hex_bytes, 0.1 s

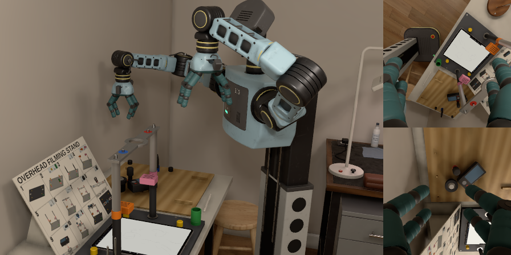R -259 512 1821, 0 100 -1, 96 0 -26, 45, tips 19 -30 131, 19 31 131, -19 32 132, -19 -31 131. L 48 308 1266, 0 100 0, -95 0 -31, 112, tips 19 66 131, 19 -66 131, -19 -66 131, -19 66 131. Base. Camera 820, 1 29 96, 100 -4 0

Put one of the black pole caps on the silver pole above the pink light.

8BA7D48FC800800800AB28008248008007D77F38007D77F38008297F3800800800800800800000800800800800800800800800800800800800800800800
